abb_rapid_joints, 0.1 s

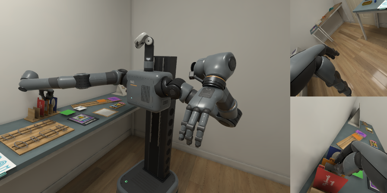R joints 90 17 115 52 -134 -89 125, 491 -619 929, 6 -29 -95, -98 -20 0, 0, tips 17 42 122, 24 53 124, 6 53 125, -13 41 60. L joints -17 66 56 131 82 -98 17, 386 468 1045, 0 0 -100, -100 0 0, 96, tips 17 13 122, 29 -106 123, 6 -107 125, -18 -107 121. Torso joints 544. Base. Camera 787 610 1257, -73 -63 -27, -66 75 3
T_ROB_R: MoveAbsJ [90.0,16.9,114.5,52.3,-134.4,-88.8,125.4], vmax, fine, tool0;
T_ROB_R: g_MoveTo 0.0;
T_ROB_R: Set_thumb [16.6,41.8,122.4];
T_ROB_R: Set_index [24.1,53.5,123.9];
T_ROB_R: Set_middle [5.6,52.9,124.8];
T_ROB_R: Set_ring [-13.3,40.7,59.7];
T_ROB_L: MoveAbsJ [-17.1,65.5,55.9,130.8,82.5,-98.1,16.8], vmax, fine, tool0;
T_ROB_L: g_MoveTo 96.0;
T_ROB_L: Set_thumb [16.9,12.7,121.9];
T_ROB_L: Set_index [29.1,-106.0,123.5];
T_ROB_L: Set_middle [5.6,-106.9,124.6];
T_ROB_L: Set_ring [-18.0,-107.0,121.0];
Set_torso [544.1];
Set_base [0.0,0.0,0.0];

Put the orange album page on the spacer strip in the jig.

T_ROB_R: MoveAbsJ [90.0,16.8,114.5,52.4,-134.3,-88.8,125.4], vmax, fine, tool0;
T_ROB_R: Set_thumb [22.6,75.9,103.4];
T_ROB_R: Set_index [23.1,35.6,115.1];
T_ROB_R: Set_middle [5.6,33.1,112.7];
T_ROB_R: Set_ring [-13.3,41.7,57.1];
